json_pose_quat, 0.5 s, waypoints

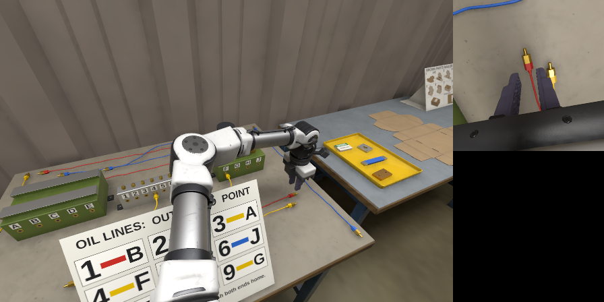R 646 -463 73, 0 -9 -100, -100 -1 0, 23. Base. Camera 250 -32 631, 74 -30 -61, -37 -93 0
{"arm": {"position": [0.646, -0.463, 0.073], "rotation": [0.031, 0.709, -0.704, 0.033], "gripper": 0.023}, "base": [0.000, 0.000, 0.000]}

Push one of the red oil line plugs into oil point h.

{"arm": {"position": [0.647, -0.467, 0.014], "rotation": [0.039, 0.708, -0.704, 0.045]}}
